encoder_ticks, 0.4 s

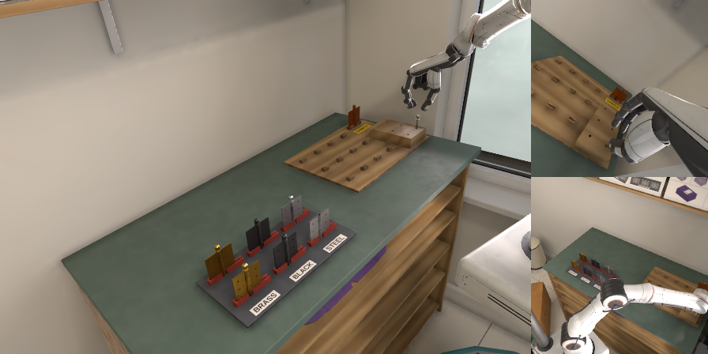R joints 35 29 86 31 52 -89, 692 -283 152, 7 2 -100, 97 23 7, 23, tips 21 44 177, 34 89 178, 9 89 178, -14 58 94, -30 56 84. Torso joints 526. Base. Camera -154 782 671, 76 -39 -51, -51 -85 -11
2444,2383,3028,2405,2635,1031,23,21,44,177,34,89,178,9,89,178,-14,58,94,-30,56,84,526,0,0,2048

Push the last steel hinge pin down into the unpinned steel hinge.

2455,2418,3000,2417,2630,1010,24,21,44,177,34,89,178,9,89,178,-14,58,93,-30,56,84,526,0,0,2048
